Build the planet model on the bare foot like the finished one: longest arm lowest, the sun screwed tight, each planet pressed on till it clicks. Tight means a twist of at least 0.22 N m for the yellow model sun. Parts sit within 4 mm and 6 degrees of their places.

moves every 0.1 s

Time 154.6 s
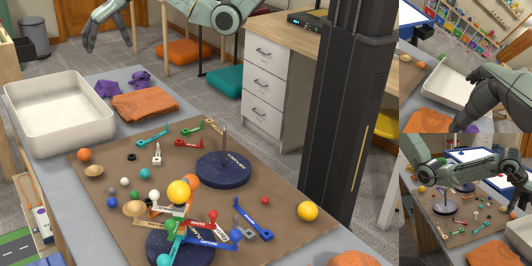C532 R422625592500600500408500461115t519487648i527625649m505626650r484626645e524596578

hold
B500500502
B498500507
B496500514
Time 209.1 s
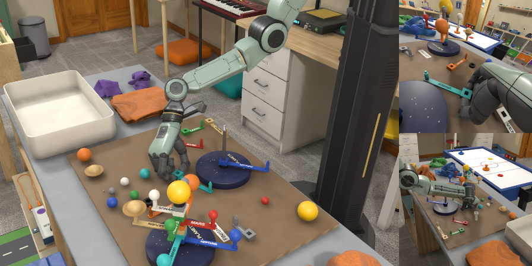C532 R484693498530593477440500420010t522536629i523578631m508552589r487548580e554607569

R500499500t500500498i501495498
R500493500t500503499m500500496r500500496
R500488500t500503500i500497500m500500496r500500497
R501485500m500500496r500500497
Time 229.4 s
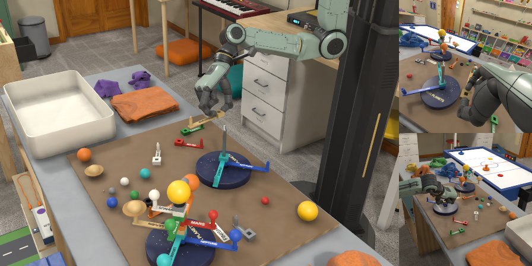C532 R515659533517593467417495444010t522536628i524576630m508554576r487552567e611621592

R504481479499521500500
R503484480499519500500
R502486480499518501500
R502488479499518501500
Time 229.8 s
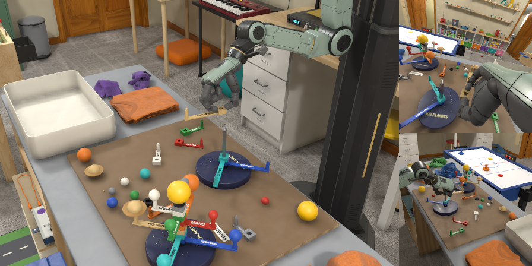C532 R516651524506593463404494471009t522536629i524576631m508554576r487552567e615620597

R503491479500518500500
R503492478500518500500
R503494477499519500500
R503497475500519500500
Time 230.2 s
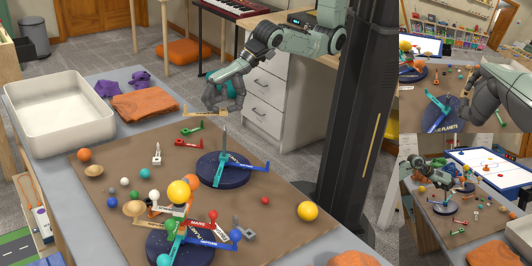C532 R517648514495593463400494500009t522536629i524576631m508554576r487552567e610621598

R503499474500519500500
R502500478500516500500
R502501484500512500500
R501501492500506500500
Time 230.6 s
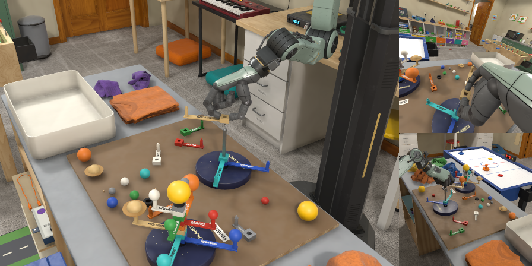C532 R518648504485593465403493524009t522536629i524576631m508554576r487552567e602621590

hold
R500500500
R500500500500500500500
hold
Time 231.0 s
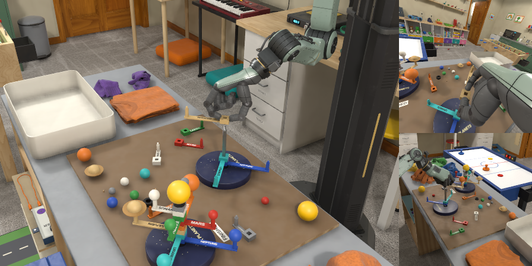C532 R518648504485593466404493526009t522536629i524576631m508554576r487552567e602621590

hold
R500504500499502499500
R500508501499504499500
R500511501
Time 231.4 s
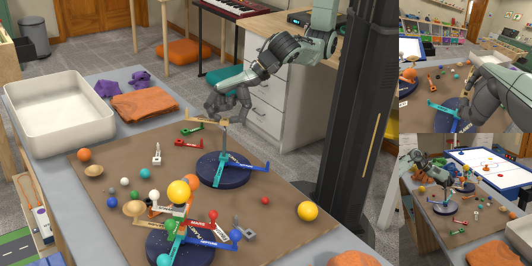C532 R518650504484593465404494529009t522536629i524576631m508554576r487552567e601621589

R500513500
R500513500
R501514500
R500518500
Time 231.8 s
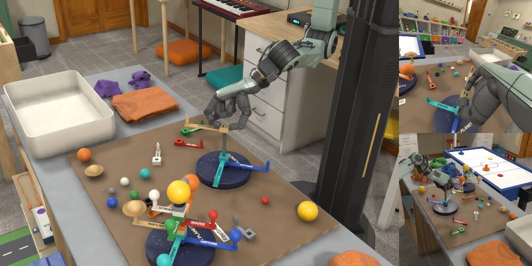C532 R518656504484592465404494529009t522536629i524576631m508554576r487552567e602621590

R500525501
R500529500
R500531500499500500500
R500529500
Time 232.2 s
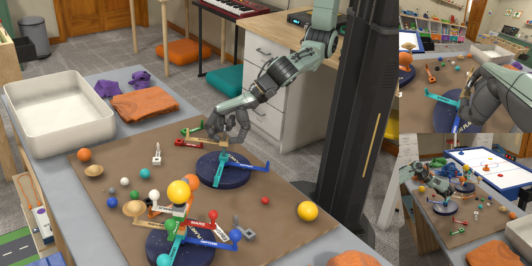C532 R518668504484592465404495529009t522536629i524576631m508554576r487552567e603621592

R500526501
R500519500
R500511500
R500504500
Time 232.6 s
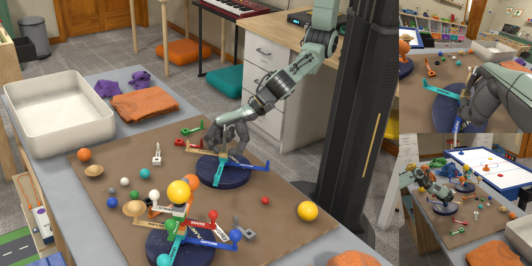C532 R518677504484592465404495529009t522536629i524576631m508554576r487552567e603621592

Rt503509496i501491495
hold
hold
hold
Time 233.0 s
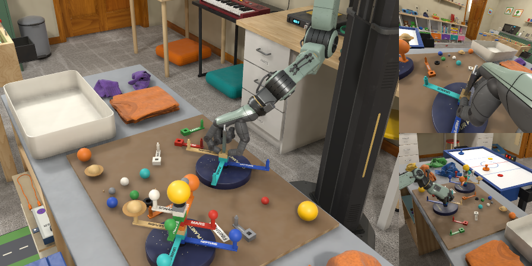C532 R518677504484592465404495529010t523536629i524576630m508554576r487552567e603621592

hold
Rt500505498i500495498
Rt499500500i500499500
Rt500499500i500501500
hold
R500501500t500499500i500501500
Rt500498500i500501500
Rt500494501i499505500m500500501r500500501
Rt500492501i499509500m500499506r500498505
